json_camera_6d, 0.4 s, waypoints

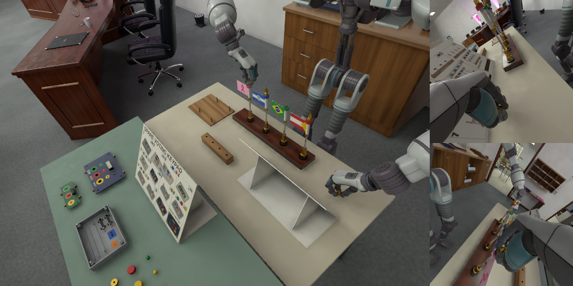R 167 -313 1243, 14 67 73, 60 53 -60, 5, tips 22 47 151, 34 72 154, 9 72 153. L 519 205 1033, 13 67 73, 78 38 -49, 2, tips 22 -45 153, 34 -64 154, 8 -70 154. Base. Camera 1017, -14 -67 -73
{"right": {"position": [0.167, -0.313, 1.243], "rotation": [0.790, -0.517, 0.328, 0.597, 0.530, -0.602], "gripper": 0.005, "thumb": [0.022, 0.047, 0.151], "index": [0.034, 0.072, 0.154], "middle": [0.009, 0.072, 0.153]}, "left": {"position": [0.519, 0.205, 1.033], "rotation": [0.608, -0.633, 0.478, 0.783, 0.381, -0.491], "gripper": 0.002, "thumb": [0.022, -0.045, 0.153], "index": [0.034, -0.064, 0.154], "middle": [0.008, -0.070, 0.154]}, "base": [0.000, 0.000, 0.000]}

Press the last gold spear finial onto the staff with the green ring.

{"right": {"position": [0.167, -0.313, 1.244], "rotation": [0.789, -0.523, 0.323, 0.599, 0.538, -0.593], "gripper": 0.026, "thumb": [0.022, 0.035, 0.154], "index": [0.034, 0.082, 0.155], "middle": [0.009, 0.081, 0.155]}, "left": {"position": [0.443, 0.144, 1.017], "rotation": [0.604, -0.642, 0.473, 0.786, 0.380, -0.488], "gripper": 0.000, "thumb": [0.021, -0.056, 0.150], "index": [0.033, -0.061, 0.153], "middle": [0.009, -0.065, 0.152]}, "base": [0.000, 0.000, 0.000]}
